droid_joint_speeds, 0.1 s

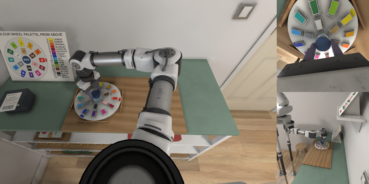R joints 29 92 -100 102 91 -82 21, 702 176 80, -3 -3 -100, 79 -62 0, 50. Torso joints 684. Base. Head -7 53. Camera 243 -9 667, 60 -7 -80, -12 -99 0

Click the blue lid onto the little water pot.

[-0.08, -0.01, -0.04, -0.08, 0.00, -0.06, 0.00, 0.63, 0.000, 0.000, 0.000, 0.00, 0.00, 0.00]
